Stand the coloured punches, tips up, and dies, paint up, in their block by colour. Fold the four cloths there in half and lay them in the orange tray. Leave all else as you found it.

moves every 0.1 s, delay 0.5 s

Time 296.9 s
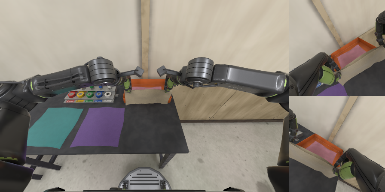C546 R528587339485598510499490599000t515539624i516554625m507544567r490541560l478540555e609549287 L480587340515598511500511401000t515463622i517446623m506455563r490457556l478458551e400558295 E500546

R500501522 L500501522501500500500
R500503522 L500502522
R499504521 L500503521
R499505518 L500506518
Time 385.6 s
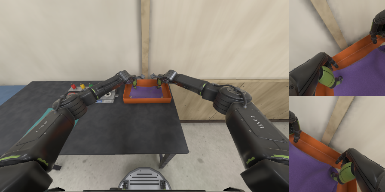C546 R528629396485598515500485599017t515525624i515569625m507543574r490540566l479539559e580571303 L480629396515598515500515401017t515475624i515431626m506456574r490460566l479460559e427580303 E500546

R500492499 L500492498
R500489498 L500489497
R500485497 L499486497e498492502
R500483496 L499483496e497491502
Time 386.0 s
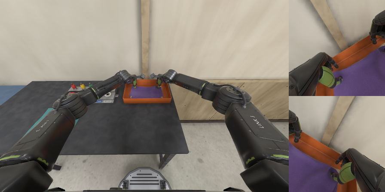C546 R528628397485598514500485599017t515525624i515569625m507543574r490540566l479539559e579571303 L480628396515598515500515401017t515475624i515431626m506456574r490460566l478461560e428580303 E500546

R500484495 L500484495e498492502
R500490496 L499491496
hold
L500499499
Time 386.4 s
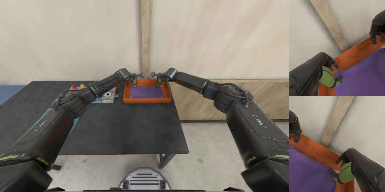C546 R528624396485598515499485599017t515525624i515569625m507543574r490540566l479539559e580569303 L480624396515598515500515401017t515475624i515431626m506456574r490460566l478461560e426577303 E500546

hold
hold
hold
R500498498
